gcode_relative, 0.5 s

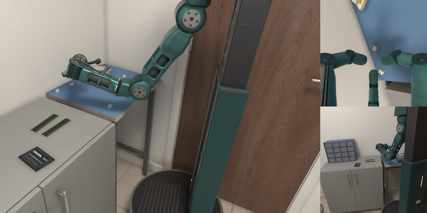R 590 -113 96, 40 -59 -70, -6 75 -66, 28, tips 0 -22 137, 19 11 136, -20 11 137. Base. Camera 43 939 632, 10 -85 -52, -98 -17 9

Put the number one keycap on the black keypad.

G91 G1 X79.3 Y35.2 Z-1.4 A-5.9 B11.7 C9.7 S28.4
